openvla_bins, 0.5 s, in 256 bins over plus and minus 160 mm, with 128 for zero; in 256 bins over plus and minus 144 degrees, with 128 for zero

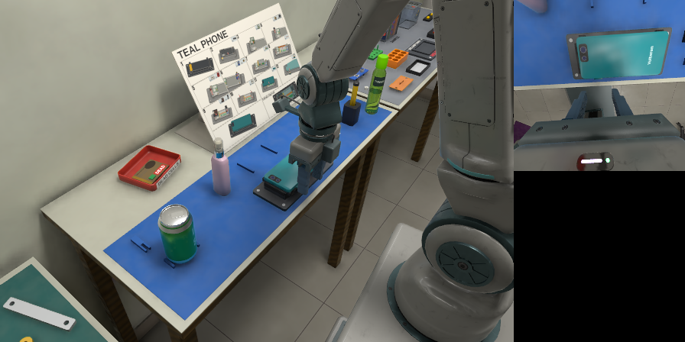R 110 19 818, 0 75 66, 60 -53 60, 46. Base. Camera 1359, 0 -75 -67

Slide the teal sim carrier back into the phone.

134 105 101 128 128 128 139 128 128 128
